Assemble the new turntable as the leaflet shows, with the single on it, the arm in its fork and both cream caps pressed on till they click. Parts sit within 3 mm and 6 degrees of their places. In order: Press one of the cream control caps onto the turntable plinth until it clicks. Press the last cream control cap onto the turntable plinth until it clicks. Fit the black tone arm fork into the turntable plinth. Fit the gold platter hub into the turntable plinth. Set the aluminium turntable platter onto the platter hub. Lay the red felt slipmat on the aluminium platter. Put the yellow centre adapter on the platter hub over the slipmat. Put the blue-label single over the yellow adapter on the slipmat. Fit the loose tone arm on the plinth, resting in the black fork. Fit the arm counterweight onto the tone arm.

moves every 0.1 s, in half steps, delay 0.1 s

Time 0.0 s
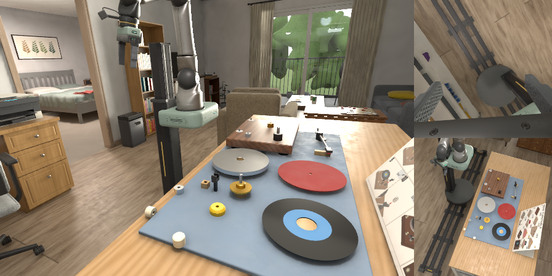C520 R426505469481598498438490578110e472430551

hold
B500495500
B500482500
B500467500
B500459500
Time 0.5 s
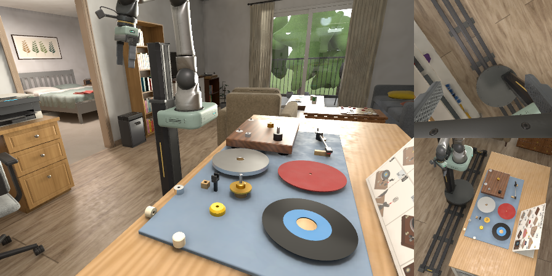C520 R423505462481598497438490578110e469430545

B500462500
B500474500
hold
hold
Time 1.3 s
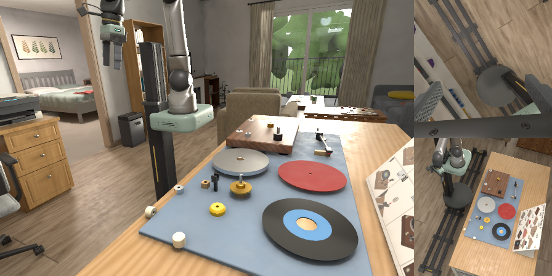C520 R418505452481598498438490578110e464430535

hold
R502500498500502500500
R505502493498506498500
R507506486495510495500
R510508480493514493500
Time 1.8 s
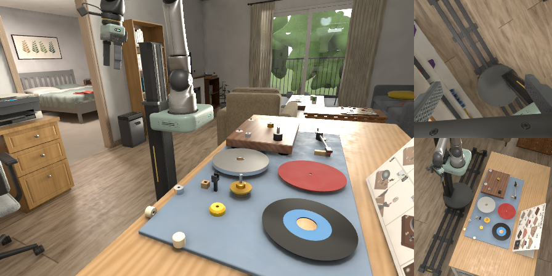C520 R418505450482598497441492580110e464430534

R515510473492520491500
R520512467490524490500
R523514461487530488500
R528514456487536484500
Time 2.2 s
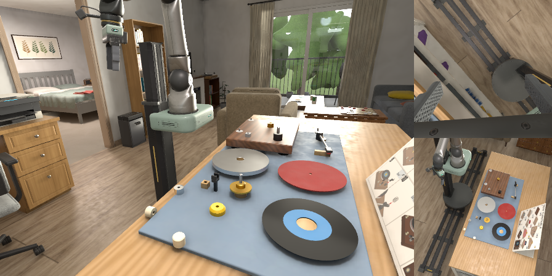C520 R422507444488599492455501589110e462430530

R531516451488540482500
R532516447488544480500
R535518442487548476500
R540518437487552474500
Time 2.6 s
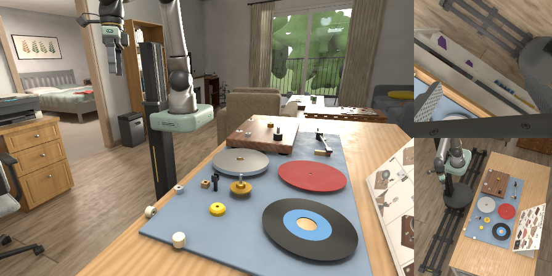C520 R429511433499599485487515598110e460432522

R544518432488556472500
R545518430491560467500
R545520430493564465500
R547520427495568462500
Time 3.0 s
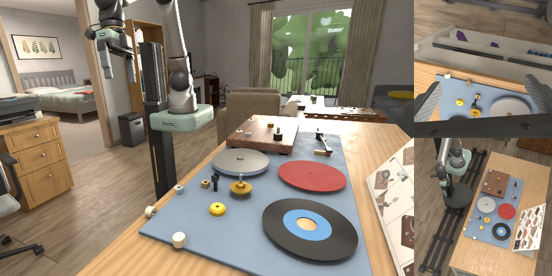C520 R439515417513596475535519592110e459434513

R548518425498570458500
R550518423501570455500
R548518423503572453500
R548518423506574450500e491522455
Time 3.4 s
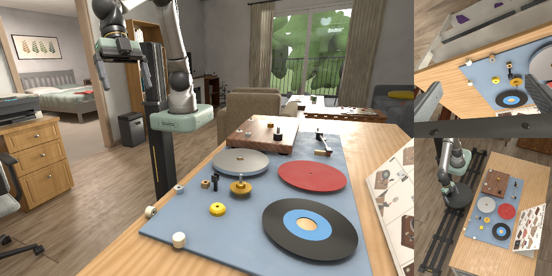C520 R449519401527589464581500559110e458438503

R544520424510576449500e491524453
R542522424512576447500
R542522426513574444500
R539522429517572444500
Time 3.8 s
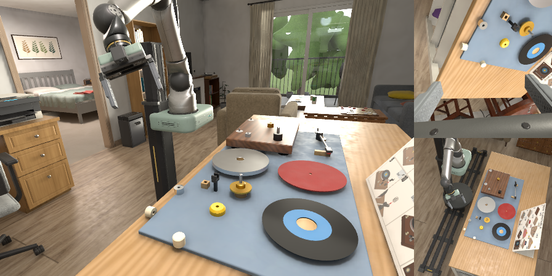C520 R459524384536580453592461504110e457444492

R535524432519572441500
R534526436521570441500
R531526439521568441500e498530460
R527528442523566442500e496530462
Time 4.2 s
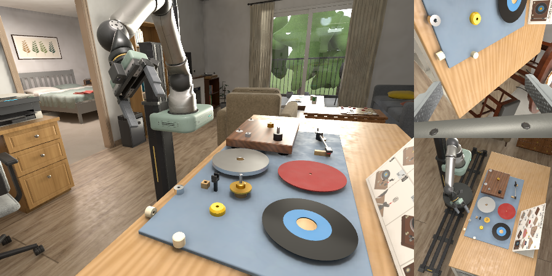C520 R467530369542571443554430453110e458451482

R522530447523564442500
R523532451523562442500
R520532455522558445500
R516534460522554449500
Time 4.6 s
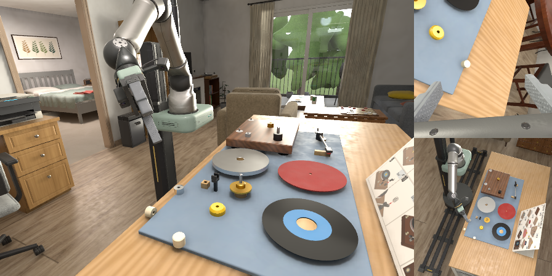C520 R473537357542563435492431428110e459457474

R515534464523550451500
R514532467519546453500
R511530471518544456500
R509530476518540460500
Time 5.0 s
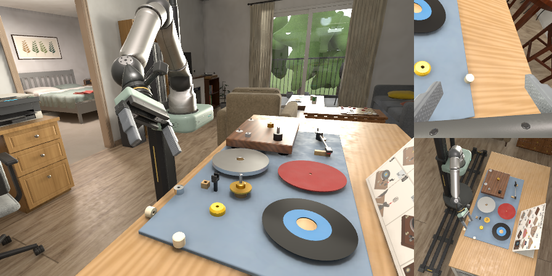C520 R476544349539559430442456431110e460464468

R510528478515536464500
R507526482514532467500
R505524487513528471500
R505518487510522478500e510514488
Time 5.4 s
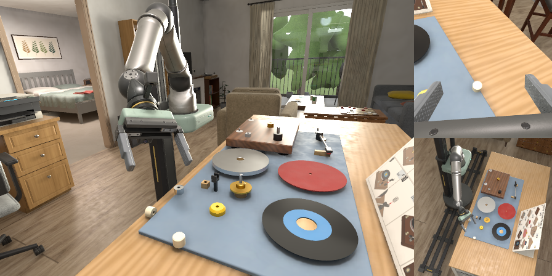C520 R478550345536558427417484446110e461468464

R504516491509518482500e510512490
R503512493505514485500e505510493
R501508496504510489500
hold
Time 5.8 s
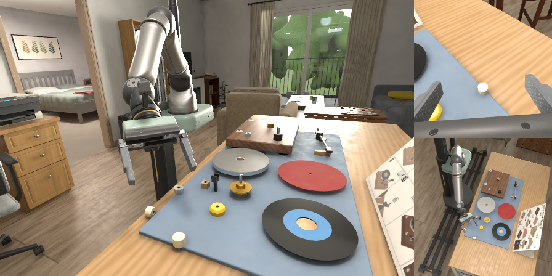C520 R478554343534557426410499457110e463471462

R500502500
hold
hold
hold
R508516488500500500460
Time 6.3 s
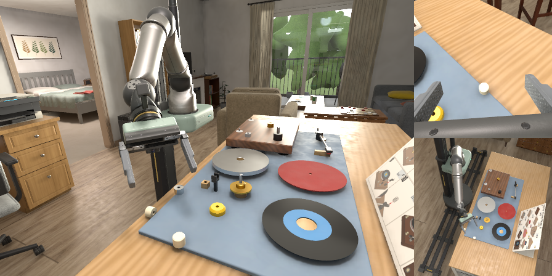C520 R479554343534557426409500458110e463471462

R516534476500500500460
R515554475500500500460
R511562482500500500476
R509558484
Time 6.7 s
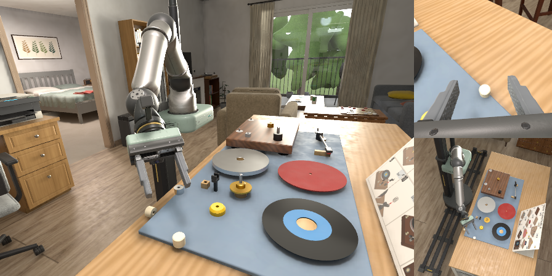C520 R481563338534558426409500458051e463480456

R509544484
R504522491
hold
R500498500
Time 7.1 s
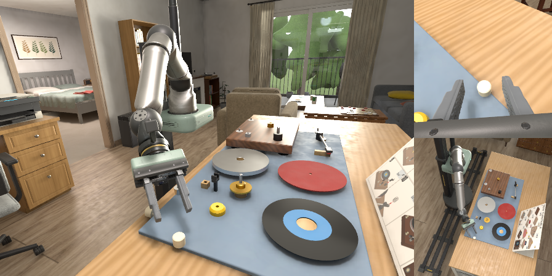C520 R483571336534558426409500458050e463485454

hold
R500502498500500500493
R503514493
R505528487498500500495
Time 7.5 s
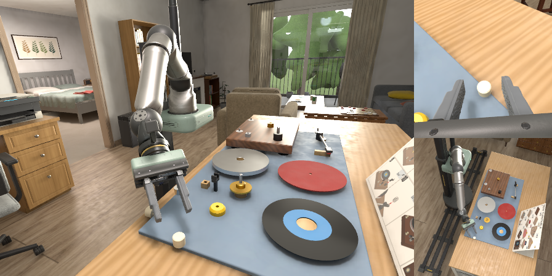C520 R482571335534557426409500458043e463487453

R507532486
R507526486
R506522489
R504520489
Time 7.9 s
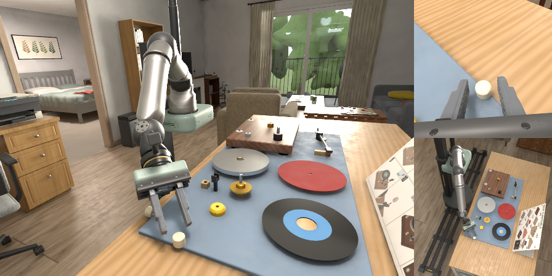C520 R484577332534557425409500458038e464493450

R502518491
R504516491
R503510495
hold
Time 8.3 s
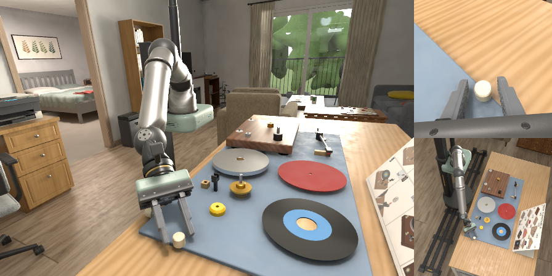C520 R485581331534557425409500458038e465497449

hold
R500500500500500500490
hold
R500500500
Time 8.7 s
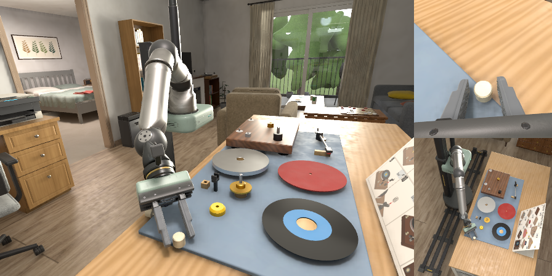C520 R485581331534557425409500458028e465497449

hold
R500500500500500500472
hold
hold
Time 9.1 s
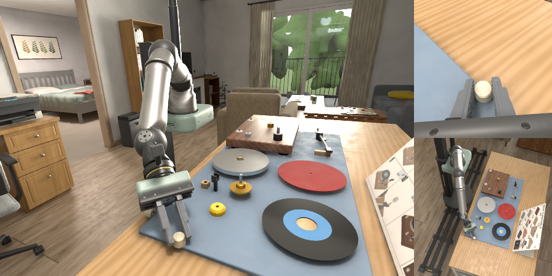C520 R485581331534557425409500458023e465497449

hold
R500478500
R500456502
R507442517500494500500
R515440534500488500500
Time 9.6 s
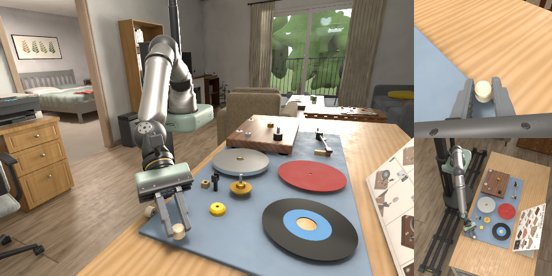C520 R486573332536557426410500456023e465490451

R525430552502482500500
R532426567502478500500
R538438580500476500500
R540454588500474500500
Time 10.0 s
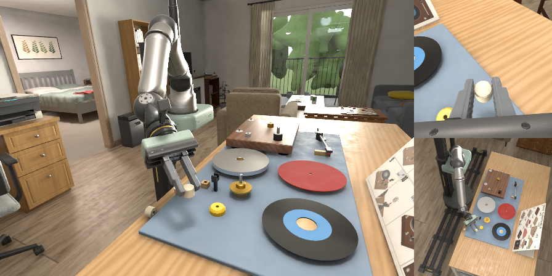C520 R492558346546557432417499444023e464473460

R545470593502468500500
R546482599502464500500
R545492603500462500500
R545498605500464500500
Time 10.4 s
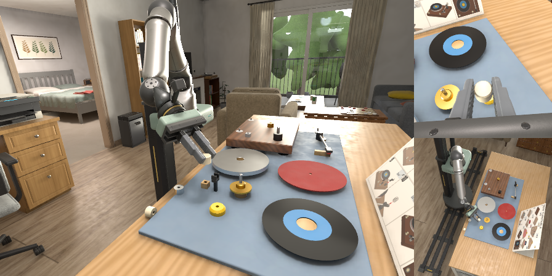C520 R502553368561557445434499425023e463462469

R546500607502466500500
R544500609502468500500
R542502610500468500500
R540502610500468500500
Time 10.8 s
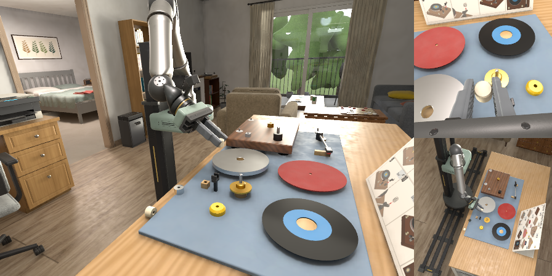C520 R511553392573557461454499411023e463454476

R539502613502466500500
R537500613502466500500
R535500611502466500500
R535502613500466500500
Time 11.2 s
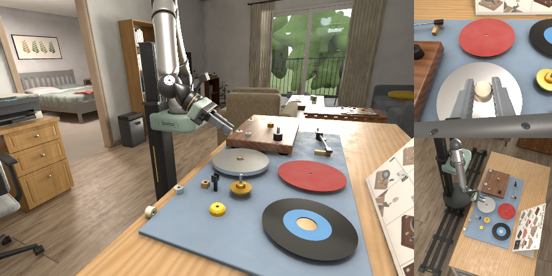C520 R519553416580557481477500403023e464449483

R533502614500468500500
R533500614502470500500
R531500612502470500500
R531502612500470500500
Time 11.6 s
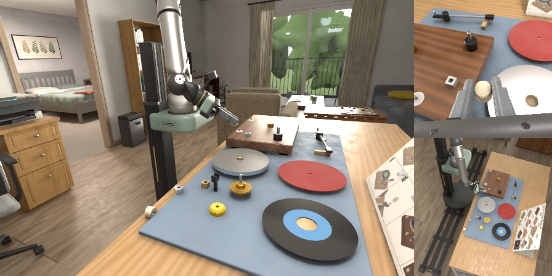C520 R526553441582557499499500400023e466444490

R530502610500468500500
R526502601500468500500
R520506580502474500500
R516510558502482500500
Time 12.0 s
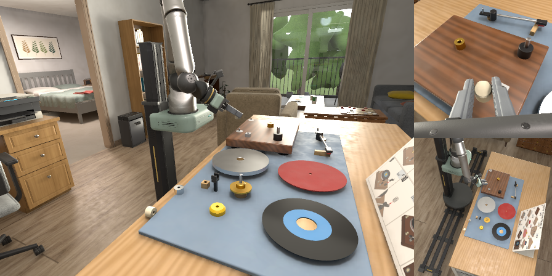C520 R532554463580557517521499402023e469442494

R510520541500490500500e500506490
R508528529
R503518516
R501506504
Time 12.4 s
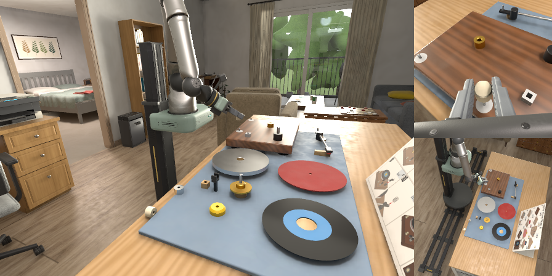C520 R534558470580557521525500403023e469443492

hold
hold
R500520500
R502538500
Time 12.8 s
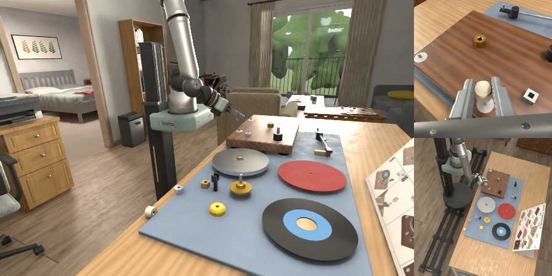C520 R534560470580557521525499403023e470444490

R502540500
R500532500
R500524500
R500520500
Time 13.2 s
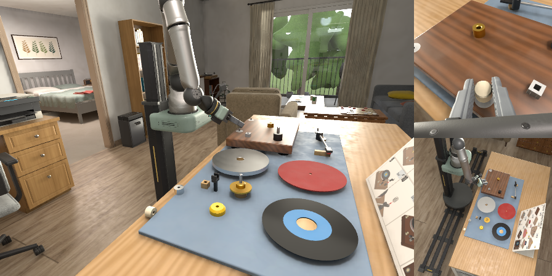C520 R534567469580557521525500403023e470449483

R500520500
R500524500
R500514500
hold
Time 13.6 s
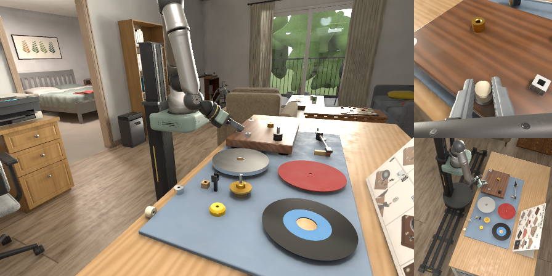C520 R534570470580556521525499403023e470451480

R500504498
R500498498
R500496498
hold
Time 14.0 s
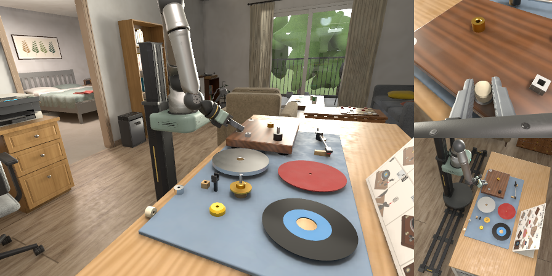C520 R534570470580557521525500403023e470451481

hold
R500498498500500500513
R500500498
hold
hold
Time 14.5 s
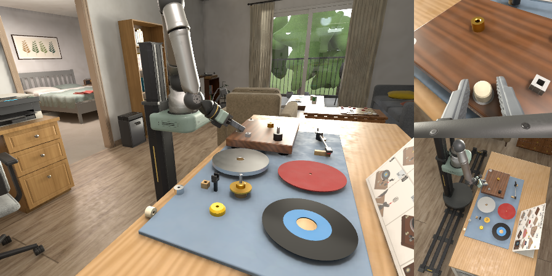C520 R534570469580557521525500403036e470451480

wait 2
R489480496
R476460491
R470460482494496501500
R469472469488492502503
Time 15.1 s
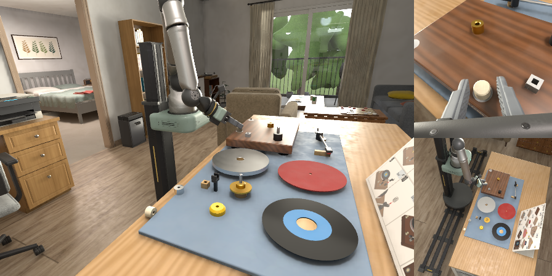C520 R530565468579557520526499403036e468446487

R471486459482486502500
R471496455476480501500
R469502449472476502500
R467504445472476504500
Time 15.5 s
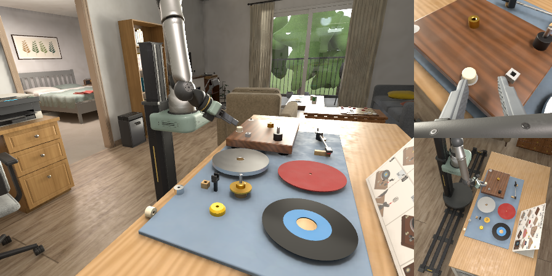C520 R524562459576562521538484409039e467446487

R466502444472478504500
R466502442470478502504
R466502444470478502500e485510487
R468502443472478504500e485510487
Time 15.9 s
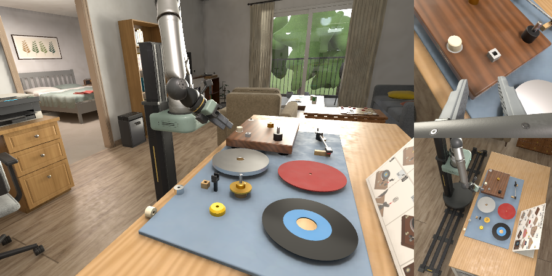C520 R516562446571568519553466423043e465448484

R468502441472478504500
R468502441472478504503
R466502444472478504500
R466502444470478502504
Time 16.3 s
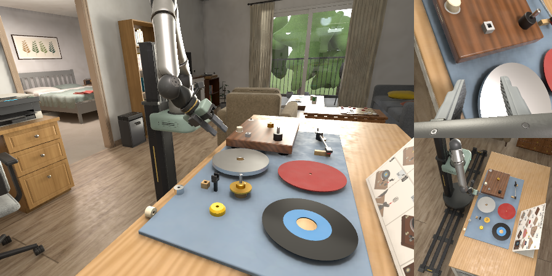C520 R509563433566573516566453442046e462451481

R466502444470478502500
R467502445472478504500
R467502447472478504500
R467502447470478502500
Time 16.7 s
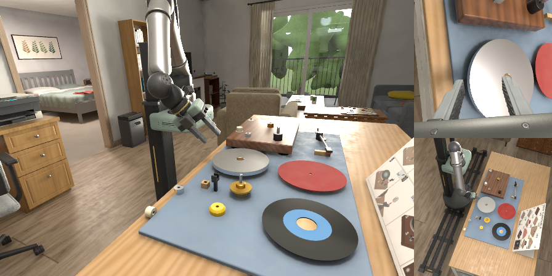C520 R501563421562577511576444466050e460454477

R467500447470478502500
R467500447472478504500
R467502447472478504500
R467502447470478502500
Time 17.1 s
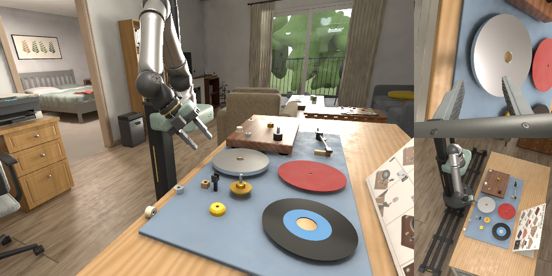C520 R494563409560580504580441493050e456457474

R465500448470478502500
R464500450472478504500
R466500452472478504500
R466500452472478502500
